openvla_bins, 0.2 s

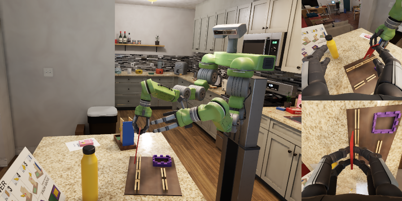R -62 171 1262, -19 96 18, 98 19 5, 0, tips 19 -7 145, 18 8 146, -18 8 146, -18 -7 145. L 46 97 1007, -85 24 47, 43 -20 88, 120, tips 19 68 147, 18 -68 147, -18 -68 147, -18 68 147. Base. Camera 1620, 4 -97 -24

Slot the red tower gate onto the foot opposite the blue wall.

135 117 144 128 141 127 0 128 128 128 128 128 128 128 128 128 128 128 128 128 128 128 128 128 128 242 128 128 128 128 128 128 128 128 128 128 128 128 128 128 128
